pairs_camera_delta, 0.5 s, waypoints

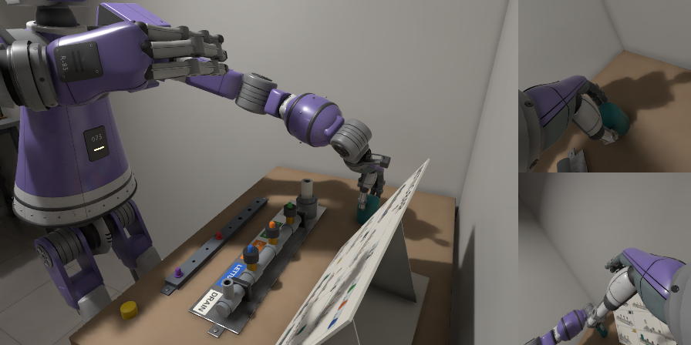R -99 -137 404, 52 -15 84, 83 -13 -54, 96, tips 15 -12 123, 21 106 124, 4 106 125, -13 107 122. L 291 71 873, 4 91 42, -65 34 -68, 64, tips 15 -7 125, 24 -86 125, 7 -86 125, -10 -40 66. Base. Camera 1356, -4 -91 -42

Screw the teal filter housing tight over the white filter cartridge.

R: position x=+0 y=+0 z=+0 | L: position x=+0 y=+2 z=+1 rotation rx=+0.0 ry=+0.1 rz=-0.1 grip=-15 thumb thumb_x=+0 thumb_y=-7 thumb_z=+0 index index_x=+0 index_y=+10 index_z=+0 middle middle_x=+0 middle_y=+9 middle_z=+0 ring ring_x=+0 ring_y=+0 ring_z=+0
